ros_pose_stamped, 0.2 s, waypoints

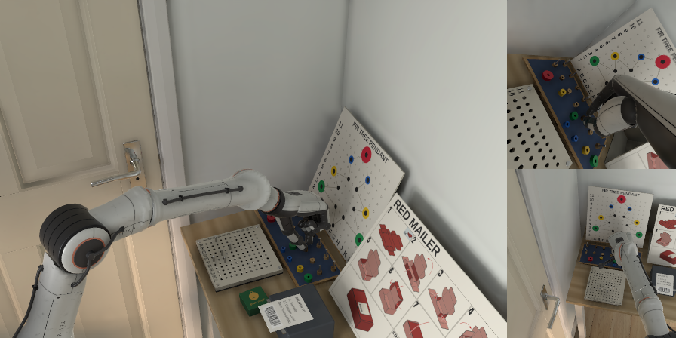R 744 -186 41, 5 -26 -96, 99 -12 9, 0, tips 21 54 177, 23 79 178, 9 61 105, -14 57 94, -30 55 84. Base. Camera -246 -789 1169, 63 48 -61, 60 -80 -2
pose: {position: {x: 0.7440, y: -0.1861, z: 0.0410}, orientation: {x: 0.747, y: 0.651, z: -0.066, w: 0.115}}
gripper: {position: 0.0000}
thumb: {thumb_x: 0.0213, thumb_y: 0.0543, thumb_z: 0.1766}
index: {index_x: 0.0229, index_y: 0.0789, index_z: 0.1777}
middle: {middle_x: 0.0092, middle_y: 0.0614, middle_z: 0.1050}
ring: {ring_x: -0.0143, ring_y: 0.0570, ring_z: 0.0937}
little: {little_x: -0.0305, little_y: 0.0555, little_z: 0.0844}
base: {forward: 0.0000, left: 0.0000, turn_left: 0.000}

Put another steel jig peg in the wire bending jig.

pose: {position: {x: 0.7441, y: -0.1861, z: 0.0409}, orientation: {x: 0.747, y: 0.651, z: -0.066, w: 0.115}}
thumb: {thumb_x: 0.0223, thumb_y: 0.0600, thumb_z: 0.1746}
index: {index_x: 0.0239, index_y: 0.0738, index_z: 0.1761}
middle: {middle_x: 0.0092, middle_y: 0.0614, middle_z: 0.1000}
ring: {ring_x: -0.0143, ring_y: 0.0570, ring_z: 0.0897}
little: {little_x: -0.0295, little_y: 0.0565, little_z: 0.0804}
base: {forward: -0.0001, left: 0.0000, turn_left: 0.000}
